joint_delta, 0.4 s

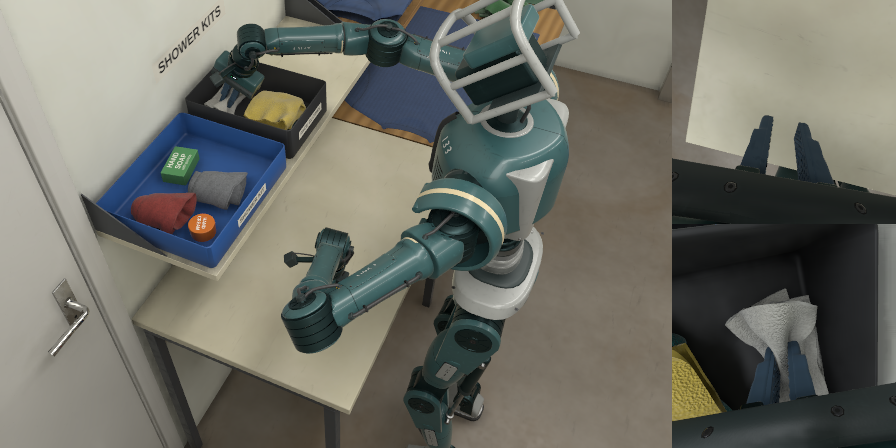R joints 99 -1 -97 32 -92 73 -56, 703 -53 1159, 42 2 -91, 91 0 42, 10. L joints 89 63 -123 134 -124 65 -96, 313 241 929, 13 1 -99, 8 -100 0, 24. Torso joints 501. Base. Camera -107 1062 2255, 28 -59 -76, -91 -41 -1

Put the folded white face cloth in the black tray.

R517534489578478480550499 B500500500
